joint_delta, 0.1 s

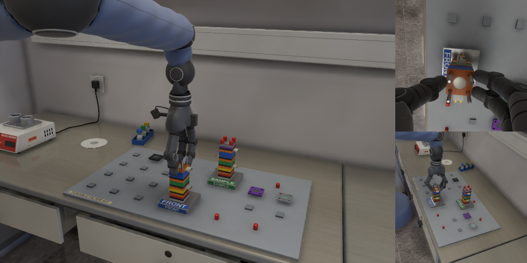R joints 123 73 -130 109 -79 6 99, 628 -581 143, 0 0 -100, 90 43 0, 40, tips 0 -34 177, 15 29 178, -15 28 178. Torso joints 672. Base. Camera 77 -1228 552, 65 68 -34, 73 -68 2

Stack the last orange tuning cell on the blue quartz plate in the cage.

R500500500500500500500501t500498500i500502500m500502500 B500500500
